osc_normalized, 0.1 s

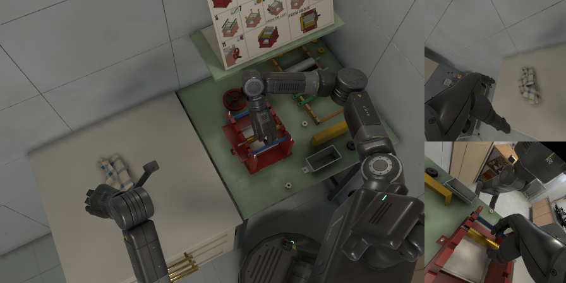R 368 -323 128, 6 0 -100, -80 60 -5, 31, tips 15 24 124, 24 70 125, 6 70 125, -10 40 66, -22 39 59. L 596 152 387, 0 0 -100, -100 0 0, 96, tips 15 12 123, 21 -106 124, 4 -106 125, -13 -107 122, -28 -104 102. Base. Camera 236 255 1329, 21 -36 -91, -89 -45 -3

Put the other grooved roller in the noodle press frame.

[0.000, 0.000, 0.000, 0.000, 0.000, 0.000, 0.36, 0.000, 0.000, 0.000, 0.000, 0.000, 0.000, 0.000, 0.000, 0.000, 0.000, 0.000, 0.000, 0.000, 0.000, 0.000, 0.000, 0.000, 0.000, 0.000, 0.000, 0.000, -1.00, 0.000, 0.000, 0.000, 0.000, 0.000, 0.000, 0.000, 0.000, 0.000, 0.000, 0.000, 0.000, 0.000, 0.000, 0.000, 0.000, 0.000, 0.000]
